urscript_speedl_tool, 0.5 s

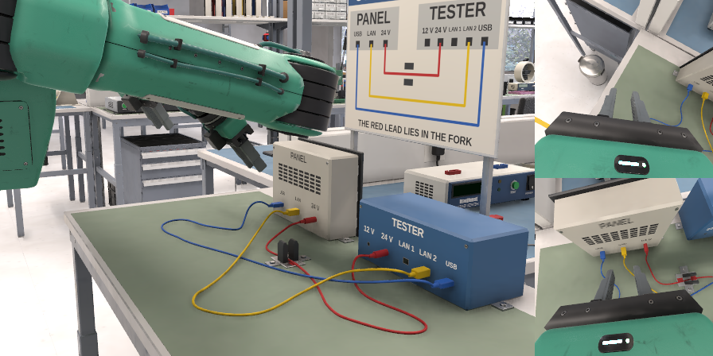R -26 219 1178, 55 79 29, 46 0 -89, 36. L -247 163 1395, 41 80 45, 73 1 -68, 28. Base. Camera 368, 0 21 98, 100 0 0

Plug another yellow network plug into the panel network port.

speedl(in_tool([0.001, 0.001, -0.060, 0.00, 0.00, 0.00]), a=5) # right
rq_move(172) # right
speedl(in_tool([0.000, 0.000, 0.000, 0.00, 0.00, 0.00]), a=5) # left
rq_move(191) # left
set_base([0.000, 0.000, 0.000])
